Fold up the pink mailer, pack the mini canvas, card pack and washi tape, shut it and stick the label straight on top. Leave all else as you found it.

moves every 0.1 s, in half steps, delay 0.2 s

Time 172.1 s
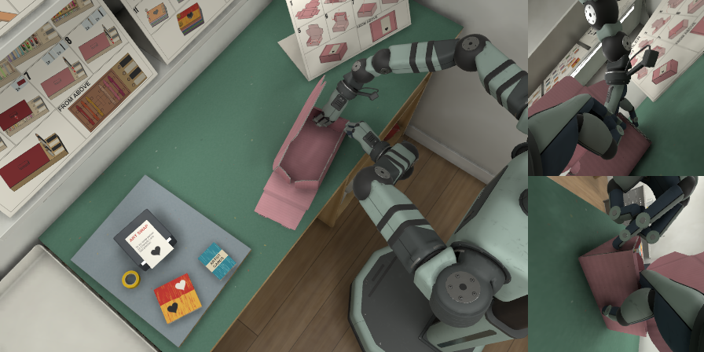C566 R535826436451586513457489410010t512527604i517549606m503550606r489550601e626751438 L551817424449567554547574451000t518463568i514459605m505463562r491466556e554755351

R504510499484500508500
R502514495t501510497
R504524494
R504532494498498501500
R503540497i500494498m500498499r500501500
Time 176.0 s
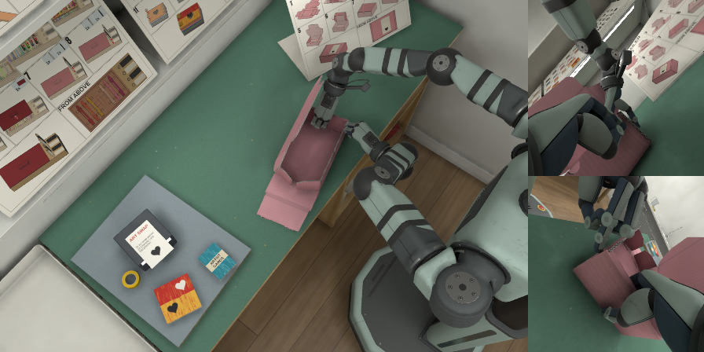C566 R536827435488599506458500409014t510525604i518551606m503552605r490552602e603746425 L551818424449567554547574451000t518463568i514457605m505463562r491466556e554755351

Rt502499500i500504500 Li501504499
Rr500501500 Li501504499
Ri500500499
hold
hold
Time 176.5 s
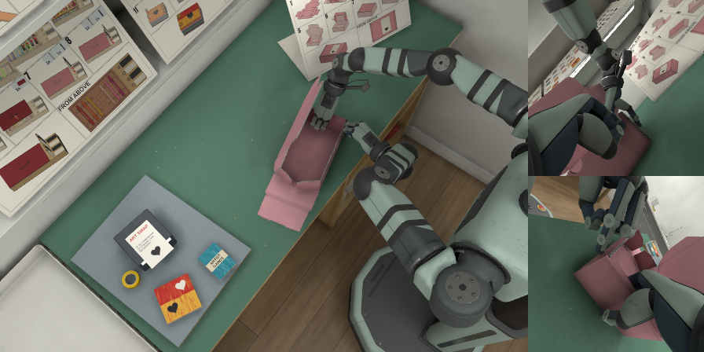C566 R536827435488599506458500409023t512521604i518558606m503557605r490557602e604746425 L551818424449567554547574451000t518463568i515459605m505463562r491466556e554755351

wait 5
Rt500502500m500498500r500499501
Rt500505500i500496500m500494500r500496501
hold
Rt500505500i500496500m500494500r500494500
Rt500505500i500496500m500494500r500494499
Rt501500500m500494500r500494500
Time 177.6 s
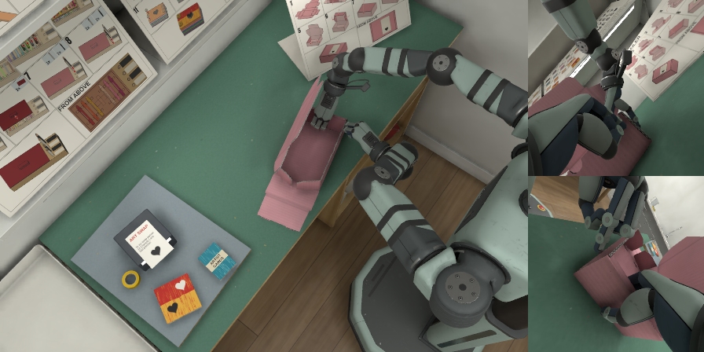C566 R536827435488599506458500409014t512526605i518554605m503551606r490553603e604746425 L551818424449567554547574451000t518463568i515459605m505463562r491466556e554755351

Ri500496500m501499499r500495500
Rt500500499i500496500r500500499
Ri500496500r500501499
Ri500495500
Rt500505499i499499499m500499499
